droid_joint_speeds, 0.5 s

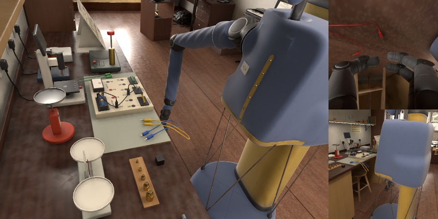R joints 40 64 -126 83 19 10 -19, 376 -499 149, 30 48 -82, -60 76 23, 16, tips 0 -20 158, 15 18 160, -15 18 160. Torso joints 492. Base. Camera 733 730 1431, -24 -77 -59, -97 24 9

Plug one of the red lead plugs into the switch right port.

[-0.25, -0.29, 0.10, -0.44, 0.16, 0.16, 0.09, 0.90, 0.000, 0.000, 0.000, 0.000, 0.000, 0.000, 0.000, 0.000, 0.000, 0.001, 0.000, 0.000, 0.000]
